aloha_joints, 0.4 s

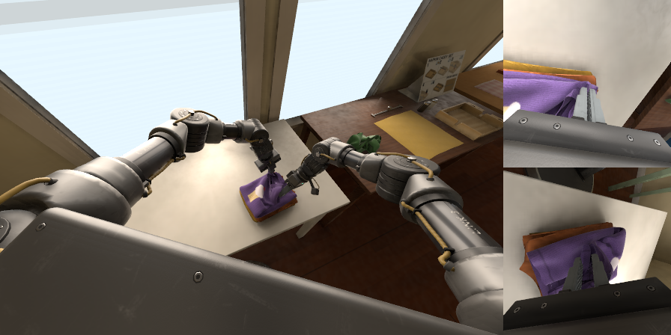R joints 68 9 -103 55 -58 29 87, 492 -30 95, -38 49 -79, -65 46 60, 19. L joints 72 7 -105 61 -48 -6 5, 611 39 93, 17 -26 -95, 66 -69 31, 3. Torso joints 881. Base. Head 14 54. Camera 121 18 787, 56 14 -81, 25 -97 0
[1.256, 0.128, -1.838, 1.058, -0.833, -0.109, 0.090, 0.03, 1.189, 0.150, -1.796, 0.956, -1.019, 0.507, 1.511, 0.17, 0.881, 0.000, 0.000, 0.000, 0.249, 0.950]

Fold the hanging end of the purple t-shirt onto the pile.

[1.255, 0.127, -1.839, 1.057, -0.831, -0.110, 0.089, 0.04, 1.245, 0.261, -1.794, 1.172, -0.994, 0.328, 1.604, 0.17, 0.882, 0.000, 0.000, -0.001, 0.250, 0.950]
